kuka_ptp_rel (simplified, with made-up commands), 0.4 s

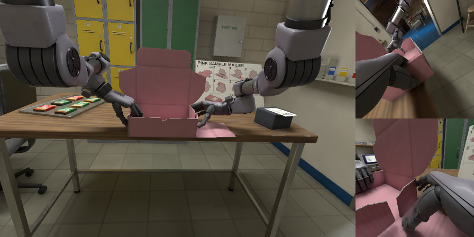R joints 13 11 62 84 -62 -48, 489 -148 830, -9 74 -67, 89 37 28, 88, tips 15 -4 123, 25 99 126, 5 100 125, -16 100 121, -39 97 106. L joints 7 -1 85 47 -91 -89, 405 124 828, -1 -18 -98, 0 98 -18, 16, tips 15 -46 124, 23 -75 125, 5 -79 125, -13 -76 122, -34 -77 109. Torso joints 585. Base. Camera -268 18 1097, 94 -12 -33, -10 -99 6

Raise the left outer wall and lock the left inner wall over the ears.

R: GRIP(96.0)
L: PTP_REL {A1 0.19, A2 0.04, A3 -0.79, A4 0.03, A5 0.40, A6 -0.44}
L: GRIP(1.5)
L: SET_thumb({thumb_x 0.4, thumb_y 1.4, thumb_z 0.8})
L: SET_middle({middle_x 0.0, middle_y -1.1, middle_z 0.0})
